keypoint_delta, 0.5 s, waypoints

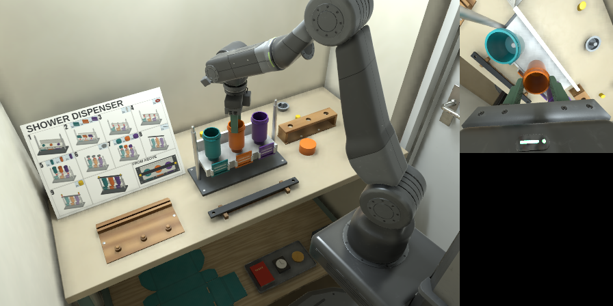R -3 715 927, 0 100 0, 16 0 99, 51. Base. Camera 907, -2 67 74, 100 3 0

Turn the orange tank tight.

R500500500494499482505499518 B500500500
